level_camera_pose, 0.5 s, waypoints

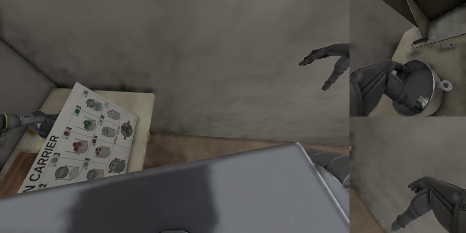R 411 280 284, 0 100 0, -17 0 98, 81, tips 13 -11 103, 18 89 104, 3 90 105, -11 90 102, -24 88 86. L -579 561 234, 0 100 0, -74 0 -67, 74, tips 12 4 104, 20 -83 105, 5 -82 105, -8 -33 55, -18 -33 50. Base. Camera 616, 0 89 46, 100 0 0
R603570321500600500483500598081t500500500i500500500m500500500r500500500l500500500 L355640309500600500426500433074t500500500i500500500m500500500r500500500l500500500 B500500500

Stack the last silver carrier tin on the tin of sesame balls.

L355646309500600500426500433074
